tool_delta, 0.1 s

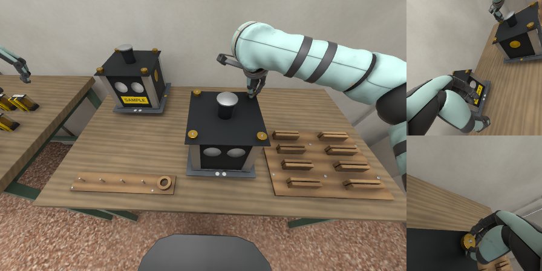R 160 304 405, 1 100 0, 70 0 72, 10, tips 7 28 103, 18 53 105, 3 48 103. L -411 176 276, 0 100 0, -60 0 -80, 34, tips 13 -16 104, 18 -63 105, 3 -63 105. Base. Head 2 42. Camera 1300, -1 80 60, 100 1 0

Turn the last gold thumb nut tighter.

R503500499500500500490t500499500i500501500m500501500 L499500501500500500499t501500500i500500500m500500500 B500500500 E501500
